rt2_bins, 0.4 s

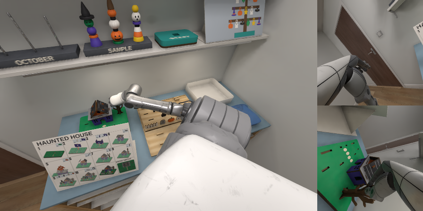R 656 -411 943, 52 -28 -81, 57 81 9, 0, tips 17 42 133, 18 57 135, 7 48 68, -11 47 60. L 520 354 1042, 46 0 -89, -89 0 -46, 104, tips 9 10 133, 25 -112 135, 6 -113 135, -11 -113 131. Base. Head -58 47. Camera 96 -68 1570, 36 -58 -73, -85 -53 0

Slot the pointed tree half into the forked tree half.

0 126 127 127 131 128 128 255 128 128 128 128 128 128 128 128 128 128 128 128 128 128 128 128 128 128 0 128 128 128 128 128 128 128 128 128 128 128 128 128 128 128 128 128
